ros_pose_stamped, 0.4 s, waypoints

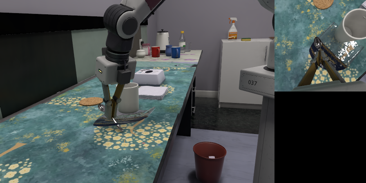R 649 -163 45, 7 -29 -95, -98 -20 -1, 5. Camera 868 456 300, -43 -85 -28, -88 46 -4
pose: {position: {x: 0.6492, y: -0.1625, z: 0.0449}, orientation: {x: 0.764, y: -0.628, z: 0.120, w: 0.092}}
gripper: {position: 0.0047}

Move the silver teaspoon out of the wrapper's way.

pose: {position: {x: 0.6639, y: -0.1535, z: 0.0476}, orientation: {x: 0.907, y: -0.385, z: 0.158, w: 0.065}}
gripper: {position: 0.0000}
